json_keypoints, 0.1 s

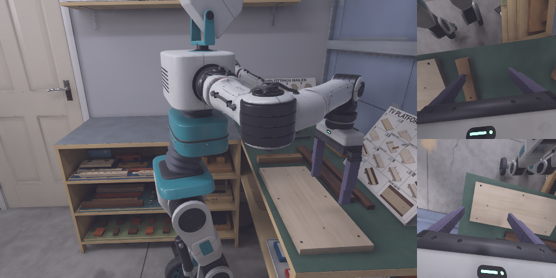R 298 -420 171, 0 0 -100, 16 99 0, 128. L 406 124 65, 0 0 -100, 24 97 0, 128. Base. Camera -174 -910 542, 25 90 -36, 96 -28 -2
{"right": {"points": [297.7, -419.9, 290.7, 285.4, -493.0, 170.8, 309.7, -347.1, 170.5]}, "left": {"points": [406.2, 123.4, 185.3, 423.7, 195.4, 65.4, 388.6, 51.7, 65.2]}, "base": [0.0, 0.0, 0.000]}

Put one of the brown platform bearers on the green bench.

{"right": {"points": [297.5, -419.8, 291.0, 285.2, -492.9, 171.1, 309.6, -347.0, 170.9]}, "left": {"points": [406.3, 123.5, 184.9, 423.8, 195.2, 64.8, 388.8, 51.4, 65.0]}}
